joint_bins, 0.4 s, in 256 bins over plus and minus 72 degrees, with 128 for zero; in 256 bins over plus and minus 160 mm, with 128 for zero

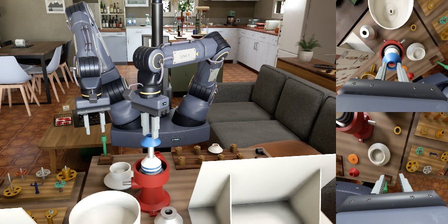R joints 0 5 0 115 -23 62 -4, 362 -261 203, 0 0 -100, 27 -96 0, 40. L joints -22 56 32 55 -40 90 3, 518 -75 253, 0 0 -100, -73 -68 0, 28. Torso joints 467. Base. Camera 1280 -121 614, -93 12 -36, 13 99 0

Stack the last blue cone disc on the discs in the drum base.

128 128 128 128 128 128 128 94 130 129 131 130 125 127 130 55 129 128 128 128
